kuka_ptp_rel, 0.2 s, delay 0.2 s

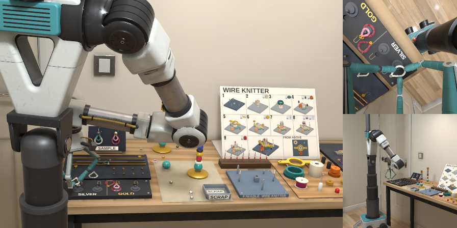R joints 32 28 -94 129 30 -100 -29, 248 2 22, 2 -3 -100, -61 79 -4, 25, tips 0 -18 167, 17 9 168, -17 10 167. Torso joints 521. Base. Camera -911 -409 720, 94 9 -33, 12 -99 7

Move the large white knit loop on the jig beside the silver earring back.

GRIP(10.2)
